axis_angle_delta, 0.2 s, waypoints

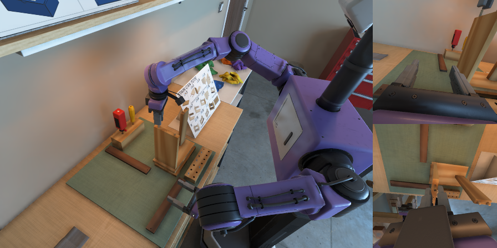R 588 -24 317, 0 0 -100, -2 -100 0, 16. L 467 166 127, 95 -32 0, -32 -95 0, 72. Base. Camera 424 537 874, 6 -71 -70, -98 -17 9

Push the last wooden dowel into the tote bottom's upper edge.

right position: 0.0 0.0 0.0; rotation: 0.66 -0.65 -0.38 0.3; gripper: 0.0
left position: 0.0 0.0 0.1; rotation: -0.35 -0.34 0.88 0.3
base: 0.0 0.0 0.0
